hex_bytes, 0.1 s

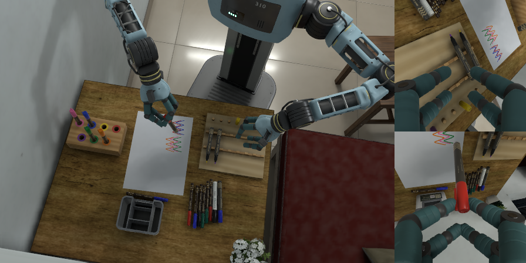R -58 998 442, 24 80 -55, 96 -28 1, 10, tips 19 -11 129, 19 15 131, -19 5 127, -19 -4 127. L 206 1104 433, -59 81 0, -66 -48 58, 23, tips 18 20 131, 19 -19 130, -19 -19 131, -19 19 131. Base. Camera 1235, 4 93 38, 100 -4 0

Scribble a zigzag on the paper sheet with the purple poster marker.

7E46F07CC8C57AB842FF280080080080080080080080080080080080081C8208548347C8750CC0800800800800800800800800800800800800800800800
